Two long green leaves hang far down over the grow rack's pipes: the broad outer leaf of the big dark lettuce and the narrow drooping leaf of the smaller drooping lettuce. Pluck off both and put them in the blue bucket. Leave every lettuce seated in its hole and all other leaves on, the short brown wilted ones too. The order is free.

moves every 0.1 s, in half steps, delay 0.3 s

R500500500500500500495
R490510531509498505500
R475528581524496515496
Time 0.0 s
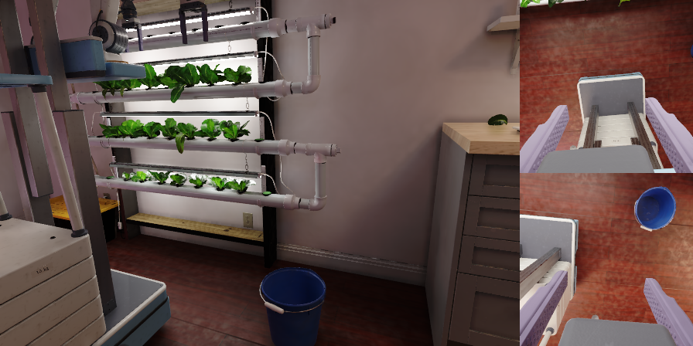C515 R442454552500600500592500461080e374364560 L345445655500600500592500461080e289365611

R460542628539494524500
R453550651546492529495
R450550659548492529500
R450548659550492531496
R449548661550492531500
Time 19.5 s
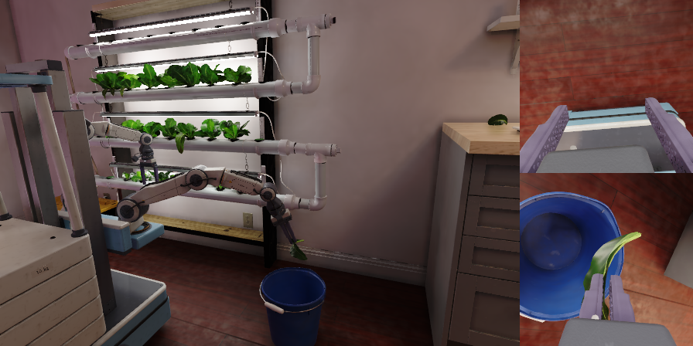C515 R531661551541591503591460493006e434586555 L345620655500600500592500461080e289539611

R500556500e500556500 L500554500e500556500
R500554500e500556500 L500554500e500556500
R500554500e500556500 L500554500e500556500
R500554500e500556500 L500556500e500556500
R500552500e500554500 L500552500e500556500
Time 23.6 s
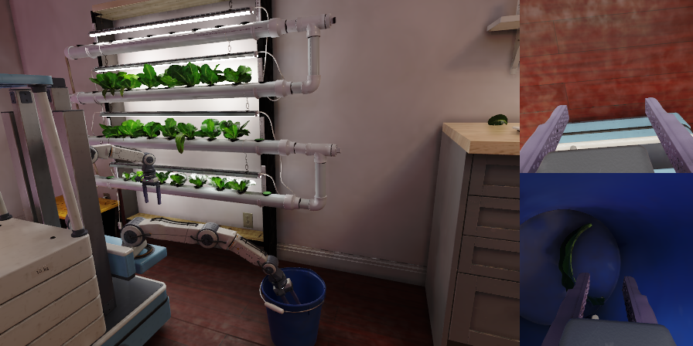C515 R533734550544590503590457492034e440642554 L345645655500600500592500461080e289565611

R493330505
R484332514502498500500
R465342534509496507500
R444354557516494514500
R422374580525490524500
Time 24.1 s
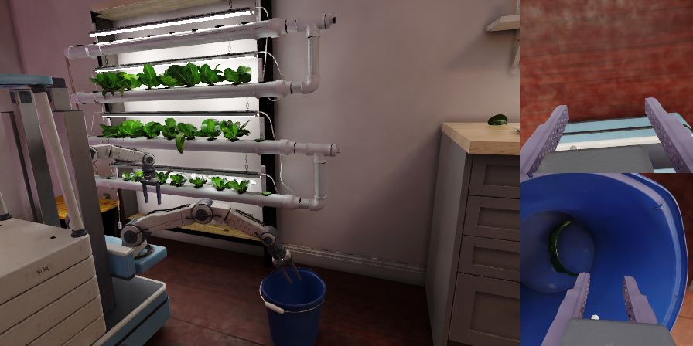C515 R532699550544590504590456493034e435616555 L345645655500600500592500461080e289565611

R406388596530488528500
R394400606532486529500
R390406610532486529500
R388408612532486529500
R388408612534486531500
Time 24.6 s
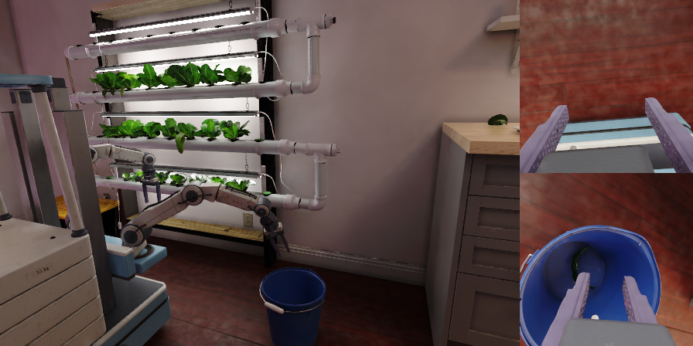C515 R517672566531593520595470493034e426598558 L345645655500600500592500461080e289565611

R388406612534486531500
R388406612534484531500
R388406612534484531500
R388406610534484531500
R388404610534486531500
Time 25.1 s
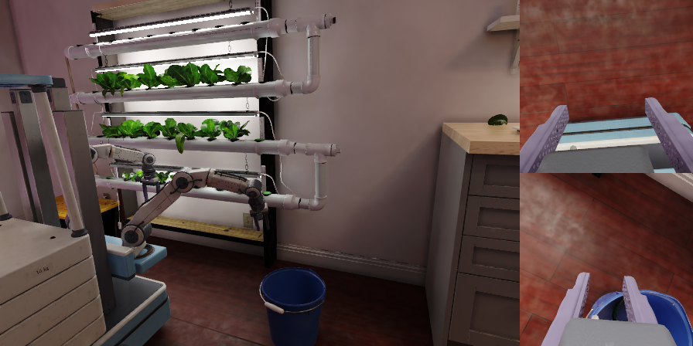C515 R494653589509590543600491498034e416586562 L345645655500600500592500461080e289565611

R388404610532486531500
R390402610532486531500
R390402610532486529500
R390400608534486529500
R388400608534486529500
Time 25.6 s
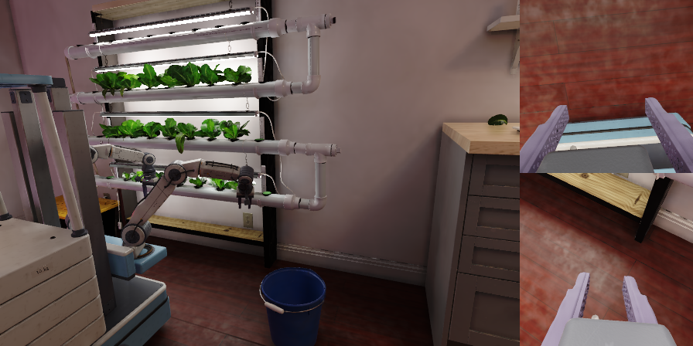C515 R471634611486577563599511508034e407579566 L345645655500600500592500461080e289565611

R390400606534486531500
R391400604532484531500
R391398604532482531500
R389398602532476529500
R387396601534470529500
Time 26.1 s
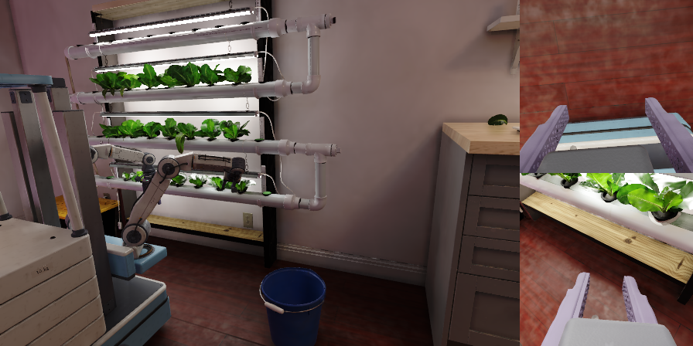C515 R449613634466556576594527522034e399574570 L345645655500600500592500461080e289565611

R387398599534464531500
R388398597534460531500
R388398595532460531500
R388396595534458529500
R390396594534460529500
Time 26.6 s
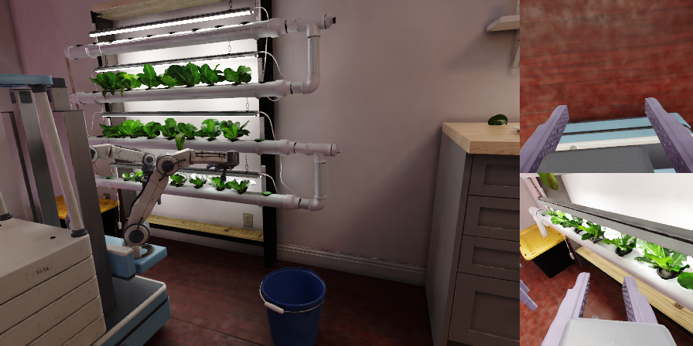C515 R426592655441528576579537548034e396573578 L345645655500600500592500461080e289565611

R390396594534458529500
R397402587532462529500
R427430563523472521500
R461462533
hold
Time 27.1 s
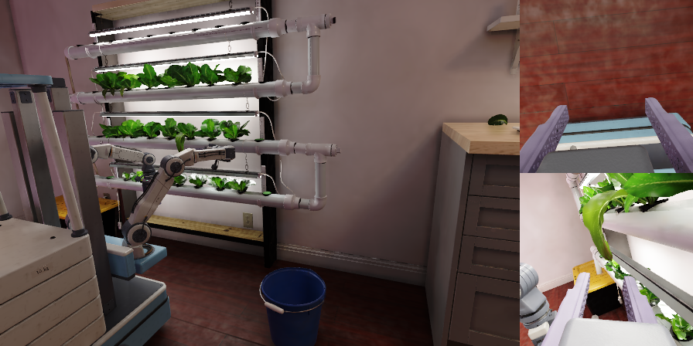C515 R404571674418498558553536577034e398579593 L345645655500600500592500461080e289565611

hold
hold
R483494520500500500500
R466488538
R450484552
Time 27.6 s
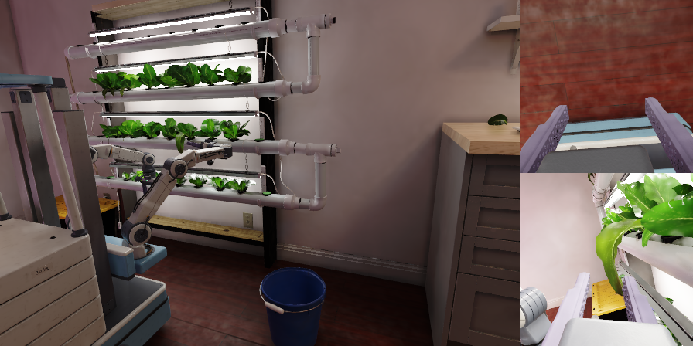C515 R399566678415491552546534582034e398582597 L345645655500600500592500461080e289565611

R449484549500500500495
R450488543
R455492536500500500497
R455494530
R460494525
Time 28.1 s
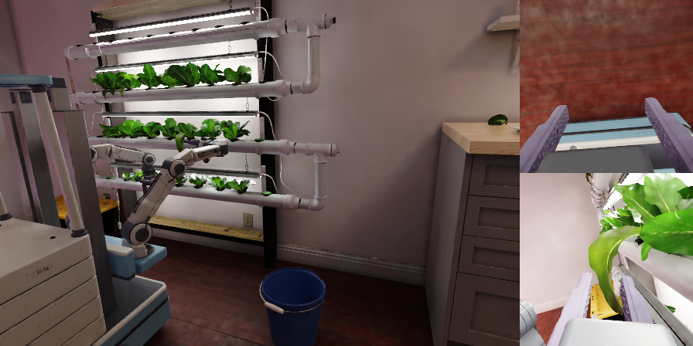C515 R390564687415491552546534582029e395583601 L345645655500600500592500461080e289565611

R471496518
hold
hold
R498500500500500500474
hold
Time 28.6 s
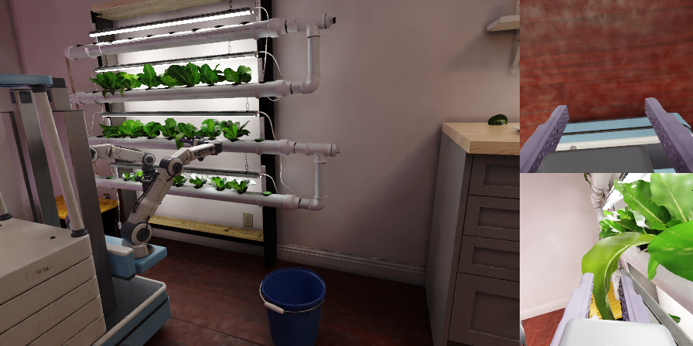C515 R383563692415491551546534582026e392582603 L345645655500600500592500461080e289565611

hold
hold
hold
hold
R501496492
R498496486
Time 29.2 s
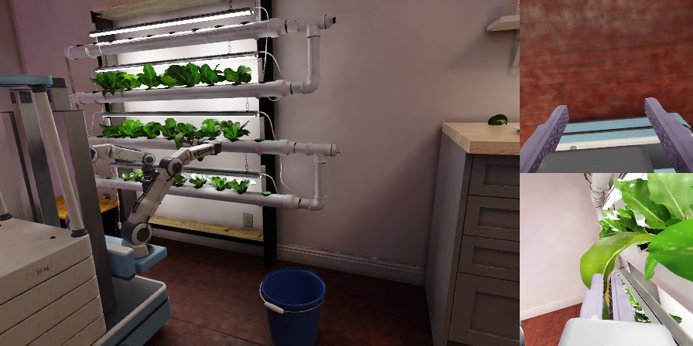C515 R383563692414491551545535582006e392582603 L345645655500600500592500461080e289565611

R496494483504502499500
R497490481506502497500
R495484479513500496500
R495480479515498494500
R501494494511500495500
R500496498
